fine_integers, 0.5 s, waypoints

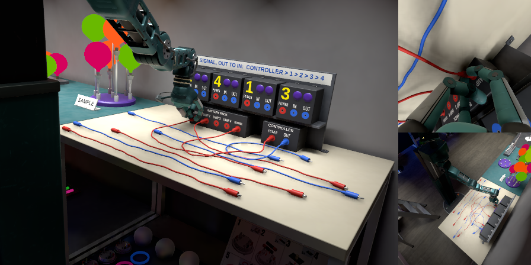R 669 147 31, 54 -2 -84, 84 -2 54, 21, tips 0 30 107, 11 6 150, -11 7 150. Base. Camera -373 -567 367, 80 52 -29, 56 -82 8
66948,14662,3059,19160,18646,5494,2054,0,2971,10675,1125,650,15001,-1127,651,14989,0,0,0

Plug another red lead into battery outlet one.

67504,14557,3059,18997,18477,5728,1997,0,2968,10673,-1046,-576,13447,1151,-636,13332,19,0,2
